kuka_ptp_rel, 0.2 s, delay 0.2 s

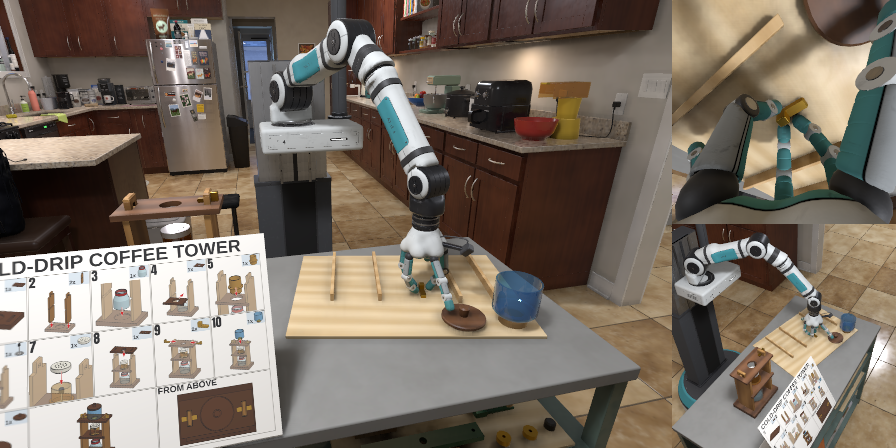R joints -21 64 77 0 39 123, 643 225 25, 0 0 -100, -22 -98 -1, 21, tips 0 -18 147, 113 -37 129, 11 16 147, -11 15 147, -113 -37 129. Torso joints 776. Base. Camera 1380 -133 502, -91 19 -37, 21 98 -2

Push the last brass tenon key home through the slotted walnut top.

PTP_REL {A1 0.06, A2 0.07, A3 -0.12, A4 0.00, A5 0.05, A6 -0.06}
GRIP(0.0)
SET_thumb({thumb_x 0.0, thumb_y 3.3, thumb_z 0.1})
SET_middle({middle_x -1.7, middle_y -3.3, middle_z 0.2})
SET_ring({ring_x 2.6, ring_y -3.2, ring_z 0.2})
